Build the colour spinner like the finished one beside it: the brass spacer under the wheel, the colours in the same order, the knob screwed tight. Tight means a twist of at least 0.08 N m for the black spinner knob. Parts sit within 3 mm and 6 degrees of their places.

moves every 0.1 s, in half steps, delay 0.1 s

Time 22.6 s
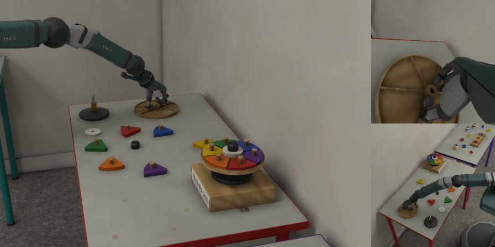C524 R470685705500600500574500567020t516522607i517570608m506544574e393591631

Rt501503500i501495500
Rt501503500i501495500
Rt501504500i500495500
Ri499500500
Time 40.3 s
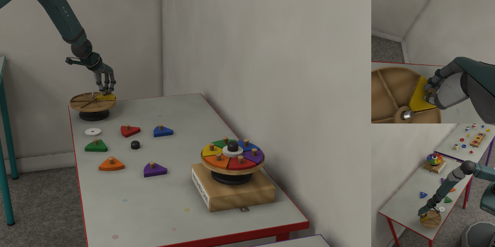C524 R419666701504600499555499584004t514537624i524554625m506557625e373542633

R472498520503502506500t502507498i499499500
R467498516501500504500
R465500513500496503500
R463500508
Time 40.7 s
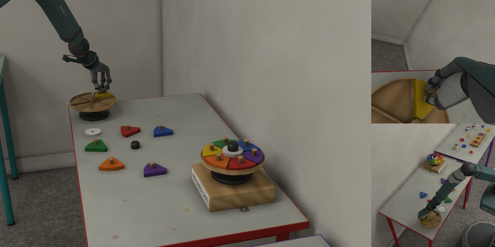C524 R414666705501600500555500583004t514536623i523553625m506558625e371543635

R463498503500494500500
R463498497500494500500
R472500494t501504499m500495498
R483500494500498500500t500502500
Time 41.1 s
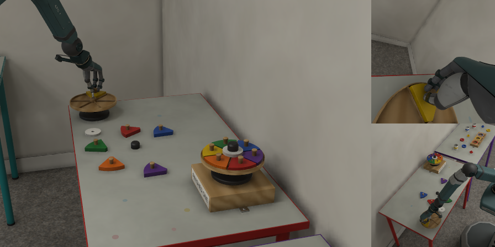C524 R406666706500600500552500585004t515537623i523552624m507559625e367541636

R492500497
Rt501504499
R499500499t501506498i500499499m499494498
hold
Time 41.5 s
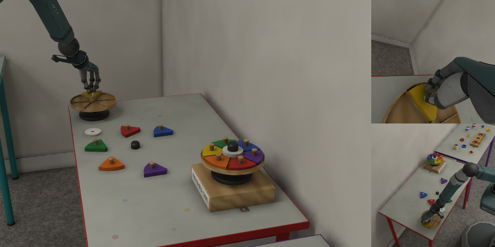C524 R403666706500600500551500586004t515536624i523552624m507559625e367540636

Rt500504499i500499500m499496499
Rt500501500m500498499
Rt500498500i500501500m501501499
R501498499t500496500i500504500m501503499
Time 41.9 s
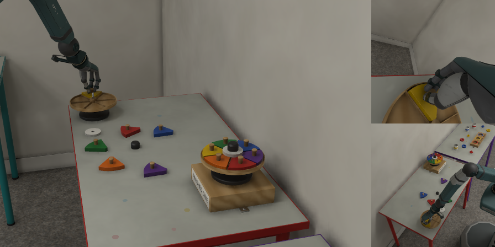C524 R403666706500600500551500586004t515537624i523552624m506559626e366540636

Rt500494500i500506500m500505500
R500498500t500483500i501517500m500516500
R500496500t500487500i500518501m499512500
R500488500t500491500i500514501
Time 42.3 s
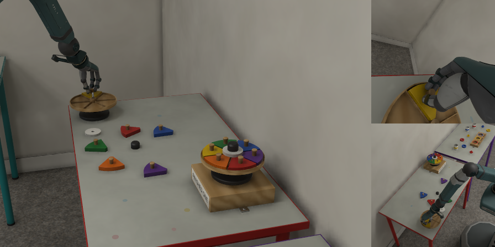C524 R403666705500600500551500586026t515526624i524563624m507570625e366540636

R500478497i500506501m500501500
R504464493500502500500
R513454484500504500500
R528462463500508500500
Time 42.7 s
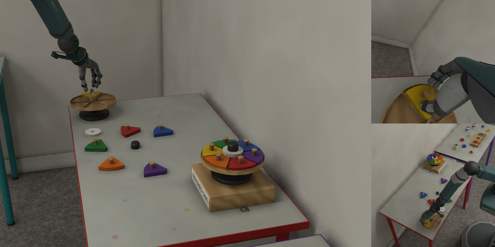C524 R404661705500600500552500586038t515521624i524573625m507574625e366537634

R547478439500514500500
R562494424500518500500
R569504414499520501500
R571512410499522501500
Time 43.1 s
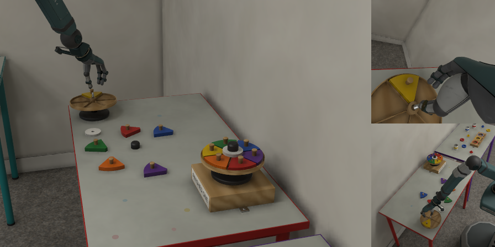C524 R412656694500600501559499581038t515520624i524573625m507574625e368531627

R572516408500522500500
R574520410500522500500
R574524410500522500500
R572530411500522500500
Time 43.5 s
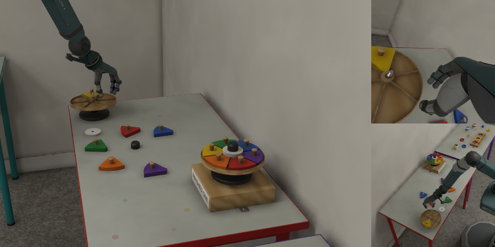C524 R427659675500600500572500570038t515520624i524573625m507574625e376531620

R568534412500522500500
R562538421500520500500
R552540434499516499500
R537540455499510499500
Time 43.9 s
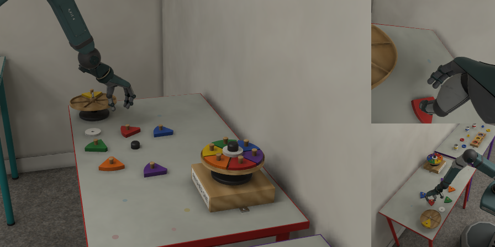C524 R440666657499600500582500557038t515520624i524573625m507574625e386535614

R521536473499506499500
R510522484
hold
hold
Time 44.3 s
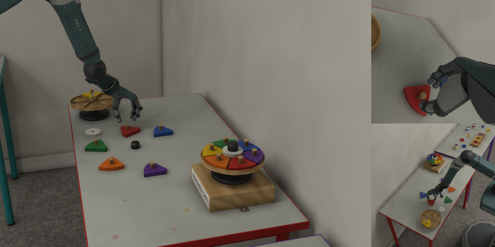C524 R445673651500600500585500553038t515520624i524573625m507574625e391541613

R500500500
R500502500t500506500i500494500m500494500
R500510500t500512500i500488500m500488500
R499522501t500512500i500488500m500488500
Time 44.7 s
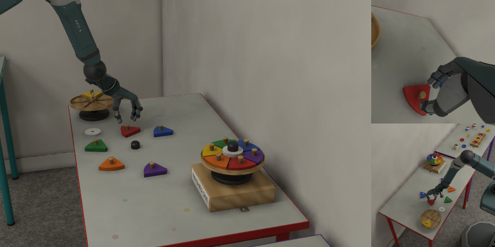C524 R445674651500600500585500553032t515523624i524570626m507571625e392541613

R499530501t500510500i500489500m499488500
R500532500t500505500m499495500
R500524500m500496500
R500518500t500499500m500499500
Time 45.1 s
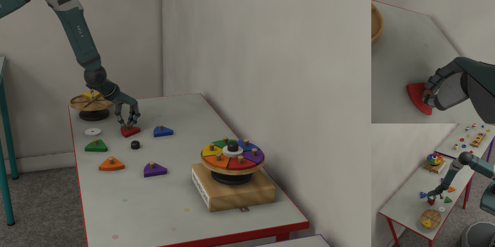C524 R445679651500600500585500553010t515534624i524558626m506558625e393545614

Rt500504499i499496499m500497499
Rt501509497i499494498m500494498
Rt500507498i499496498m500496498
Ri500496499
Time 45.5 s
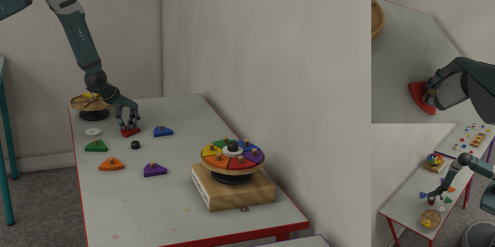C524 R445681651500600500585500553006t515535624i523556625m506556625e394547614

Rt500507498m499497499
Ri499496499
Rm500496499
Rt501508498
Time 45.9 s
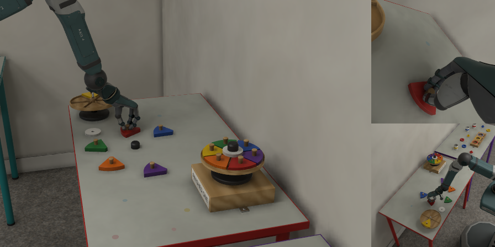C524 R445681651500600500585500553005t515535624i524555625m506555625e394547614

hold
R500492500
R499482501500500500500t501506498
R494466503
R489454506500498500500t500505499i500497499m500497499
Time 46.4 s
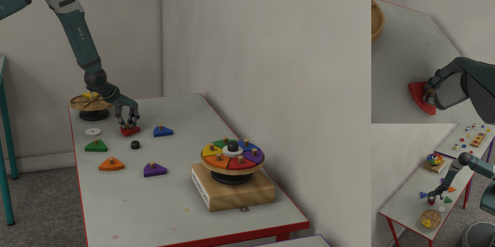C524 R445680651500600500585500553005t515536624i523555625m507555625e394546614

R473446516500494500500t500505499
R455442525500490500500
R436444535500486500500t500504499
R424452542500484500500i499498500m499498499
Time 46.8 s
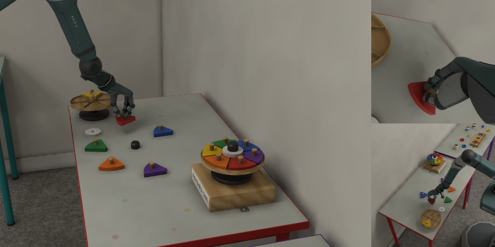C524 R440669654500600500582500557005t515535624i524555625m507556625e387536613

R417462547499482501500
R414470549499480501500i499498499
R411476552500478500500t500503499m500498499
R411482552500478500500t500502499m500499499
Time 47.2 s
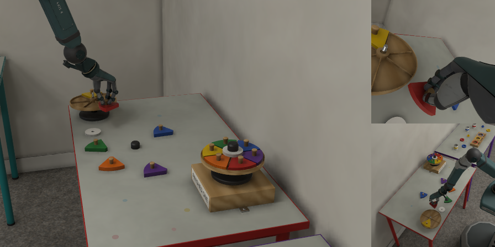C524 R423660663500600500574500567005t515535624i524555626m506556625e376528616

R411488549500478500500
R415492548501480501500t501505499m500498499
R426498542500482503500t501508498i499496499m500496498
R442504535500486500500t501512496i499494498m500494497
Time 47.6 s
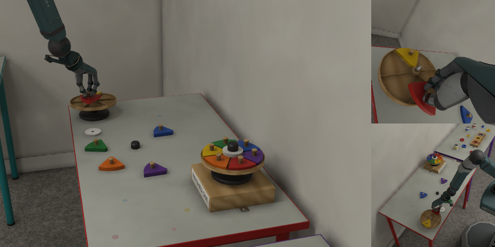C524 R405657673501600500562500578005t515535624i524555625m506556625e367524620

R460512523500490500500t501509497i499495498m500495498
R476518513t500505499i499496499m500497499
Ri499497499
R496504501500500500500
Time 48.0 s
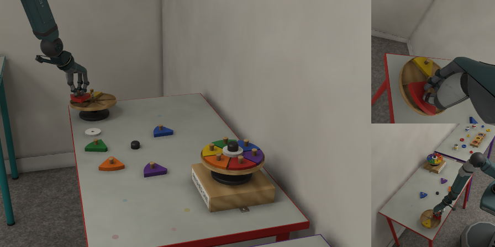C524 R397659679500600500556500583004t516536624i524555625m506555625e364526624

Rt500504499m500498499
Rt500503499i499498499
R500500500500500500500t500502499
R500504503501498499500
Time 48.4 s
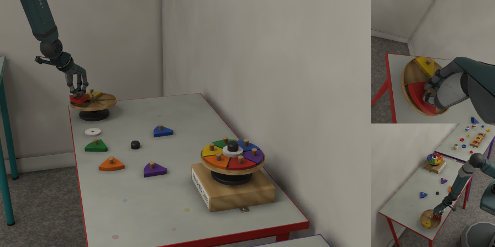C524 R396660679500600500556500583005t515535624i524555625m506555625e364526625

R499508504500496497500t500503499m500499499
R499514504500496497500t500505498m500498499
R499516501t500507498
R500518500501498499500i500497499m500497499
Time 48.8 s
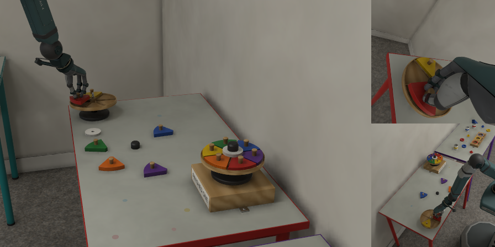C524 R396662680502600500554499584005t515535624i523555625m506555625e364527626

R500516500t501508498i499496498m500496498
R501512501
R503508503i499496499
R508504506t500507498
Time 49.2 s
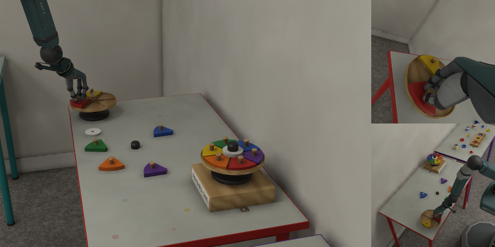C524 R396665680502600500554498584004t515536624i524555625m506555625e366530628

R511502508500502500500
hold
R501500504
R493502507500498500500
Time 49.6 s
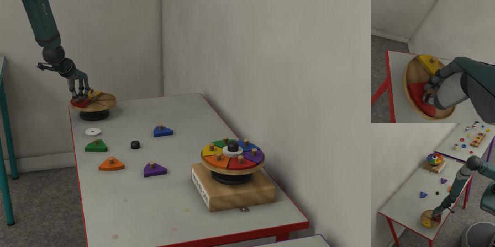C524 R398666681502600500554499584005t515535624i524554625m506555624e366531628

R484502516500496500500
R482500524501496501500
R482500530500496503500t499507498i499497499m500498500
R486500534500496503500t499508498
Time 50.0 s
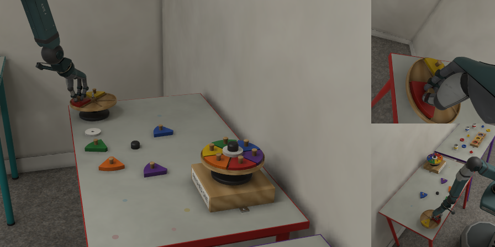C524 R395666684502600501553499585004t517535624i524554625m506554624e365532630

R490500535500496503500
R494498537500496500500t498507498
R499500535500496500500t496505498i500499499
R503500528t495504499m500499499
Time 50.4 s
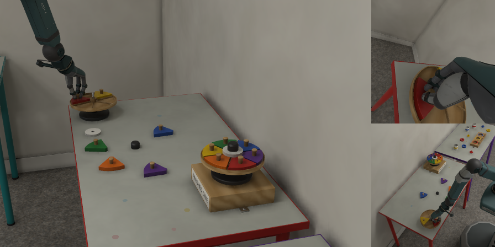C524 R393666691500600500550500586004t518535624i523554625m507555625e363533632

R504500518t495503499i501501500
R503500508t495504499m500498499
Rt495506498i500498500
hold
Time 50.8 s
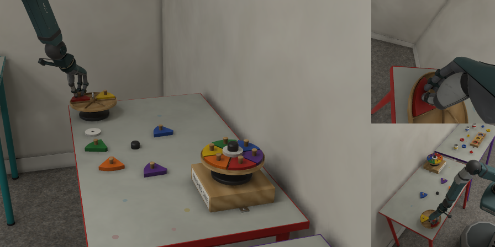C524 R394666695500600500549500587005t518535624i524554625m507556625e363535634

hold
Rt497503499i500500499m500499499
R501498499t500499500i500501500m500499500
Rt500497500i500504500m500502500
R501498499t500496500i500506501m500504500
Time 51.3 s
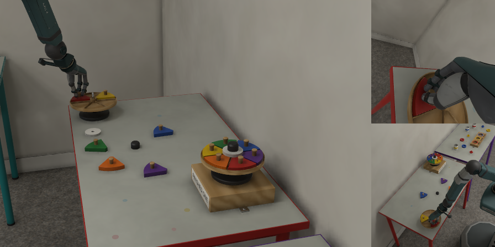C524 R394666695500600500549500587005t518535624i524552624m507556625e363535634

Rt499490500i501513501m500513500
R500496500t498485500i500517501m500516500
R500490500t498490500i500514500
R500480497t498495500
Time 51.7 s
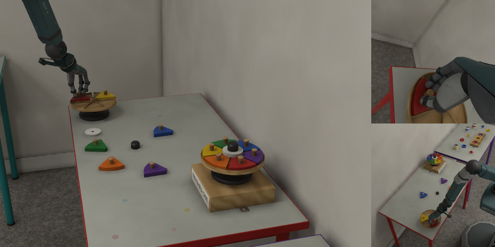C524 R394665695500600500549500587026t517525624i524565625m507567625e363534633

R504466490500502500500
R511458480500504500500
R527464456500510500500i500501500
R542476435500514500500
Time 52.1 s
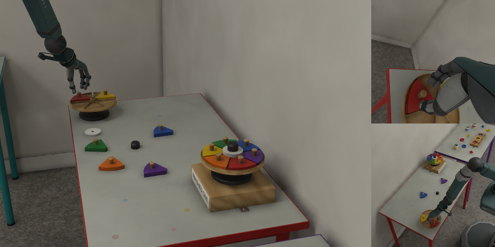C524 R395658692500600500551500586038t516520624i524573625m507573625e362528627

R554488418500518500500
R561494411499522501500
R565498407499524501500
R567500405500524500500
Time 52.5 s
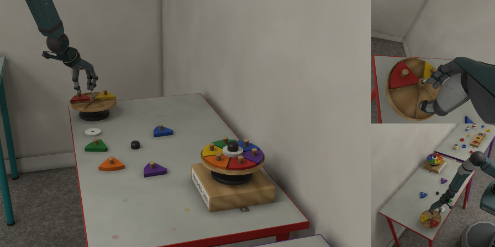C524 R405656678500600500562500579039t515520624i524573625m507573625e366524621

R565504407500524500500
R567506405500526500500
R567506405499526499500
R567508405499526499500
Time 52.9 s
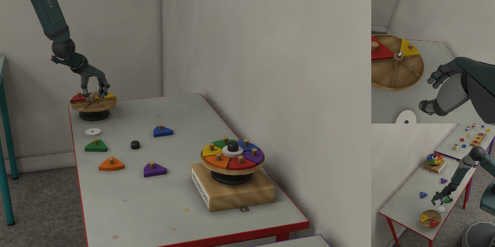C524 R418656658500600501575500566039t515520624i524573625m507573625e373523613

R568508407499526499500
R568510407499526499500
R568512407499526499500
R567514405499526501500
